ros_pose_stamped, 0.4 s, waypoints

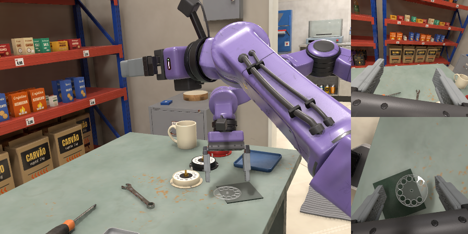R 516 46 54, -20 38 -90, 86 50 2, 94. L 550 303 381, 97 -24 -10, -24 -97 -5, 94. Camera 169 807 444, 53 -81 -25, -84 -53 -6
right_pose: {position: {x: 0.5155, y: 0.0462, z: 0.0536}, orientation: {x: -0.485, y: -0.846, z: -0.117, w: 0.186}}
right_gripper: {position: 0.0940}
left_pose: {position: {x: 0.5505, y: 0.3033, z: 0.3814}, orientation: {x: 0.735, y: -0.108, z: 0.666, w: 0.063}}
left_gripper: {position: 0.0940}

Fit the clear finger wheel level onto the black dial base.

right_pose: {position: {x: 0.5155, y: 0.0462, z: 0.0509}, orientation: {x: -0.478, y: -0.853, z: -0.108, w: 0.182}}
left_pose: {position: {x: 0.5502, y: 0.3030, z: 0.3816}, orientation: {x: 0.735, y: -0.108, z: 0.666, w: 0.063}}
